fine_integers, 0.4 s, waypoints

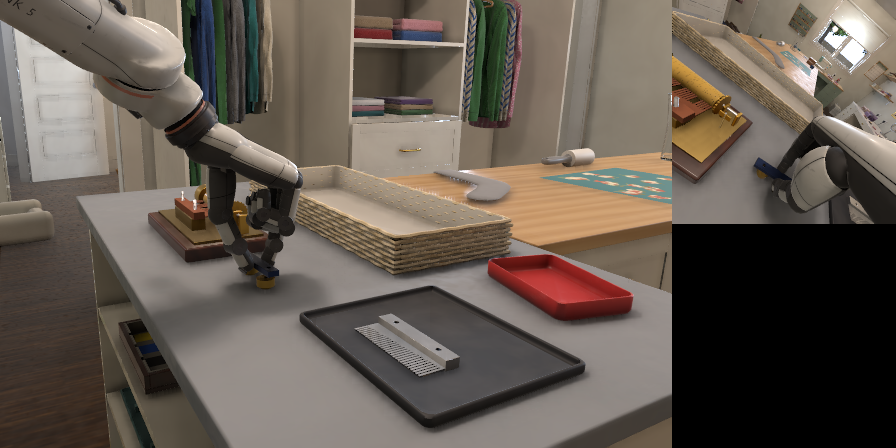R 557 -183 35, 3 -4 -100, 75 -66 4, 1, tips 22 50 176, 23 82 178, 10 63 90, -14 60 80, -31 59 72. Camera -135 -503 287, 92 28 -26, 29 -96 2
55684,-18311,3497,28253,12680,156,112,2151,5028,17590,2265,8221,17768,964,6320,8985,-1404,6011,7970,-3104,5943,7240

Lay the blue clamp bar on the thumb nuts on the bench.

55672,-18305,2897,28344,12468,207,270,2152,4923,17588,2255,8329,17768,948,6227,9086,-1400,5931,7958,-2997,5853,7290
